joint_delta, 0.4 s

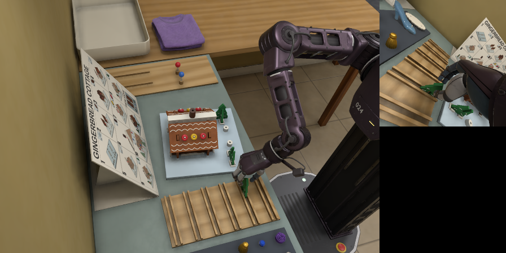R joints 106 7 -121 106 56 -70 116, 497 55 928, 5 0 -100, 100 -7 5, 24, tips 13 21 105, 20 57 105, 5 58 105, -9 34 55, -18 33 50. Torso joints 654. Base. Camera 818 435 1750, -20 -58 -79, -96 26 5

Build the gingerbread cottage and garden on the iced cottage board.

R500500500500500500500483t500509500i500491500m501491500r500500499l500500500 B500500500
